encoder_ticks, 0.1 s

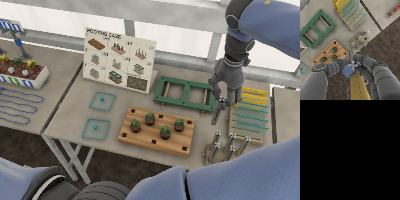R joints 131 60 -133 120 -76 13 -82, 628 -431 405, -1 -1 -100, -69 -72 1, 11, tips 0 -16 176, 15 17 177, -15 18 178. Torso joints 914. Base. Camera 31 -343 1111, 59 17 -79, 27 -96 -1
3540,2727,537,3415,1184,2200,1116,11,0,-16,176,15,17,177,-15,18,178,914,0,0,2048

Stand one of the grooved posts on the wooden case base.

3498,2673,555,3419,1227,2194,1178,0,0,0,169,15,5,173,-15,5,173,914,0,0,2048
